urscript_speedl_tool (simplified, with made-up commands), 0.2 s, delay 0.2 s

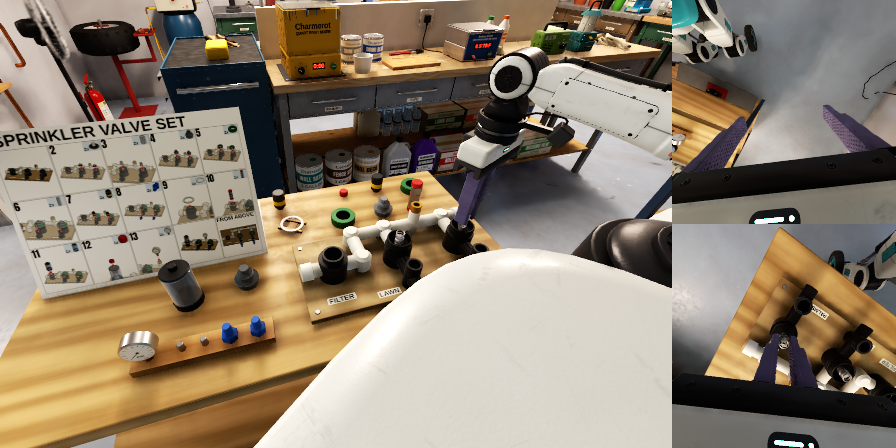R 257 386 459, 0 100 0, -76 0 -65, 16. L -494 150 -244, 0 100 0, -64 0 -77, 128. Base. Head -50 42. Camera 489, 0 67 74, 100 0 0

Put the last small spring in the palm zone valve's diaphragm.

right: speedl(in_tool([0.000, 0.000, 0.000, 0.00, 0.00, 0.02]), a=5)
right: rq_move(255)
left: speedl(in_tool([0.000, 0.000, 0.000, 0.00, 0.00, 0.00]), a=5)
left: rq_move(0)
set_base([0.000, 0.000, 0.00])
set_head([0.00, 0.00])
